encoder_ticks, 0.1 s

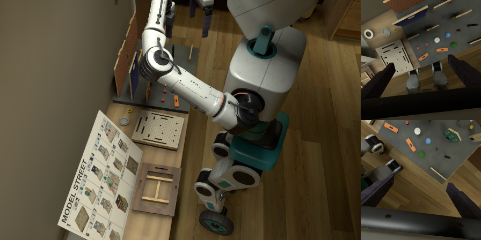R joints 126 54 -100 115 117 -98 16, 371 -228 286, 0 0 -100, 71 -70 0, 128. L joints 115 9 -88 77 114 -101 71, 441 -2 319, 0 0 -100, 0 -100 0, 128. Torso joints 357. Base. Camera 27 882 1207, 19 -54 -82, -91 -40 6
3478,2659,908,3353,3381,929,2228,128,3362,2151,1048,2930,3341,900,2859,128,357,0,0,2048

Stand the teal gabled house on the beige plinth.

3478,2660,909,3355,3380,930,2229,128,3362,2150,1048,2929,3341,899,2860,128,357,0,0,2123
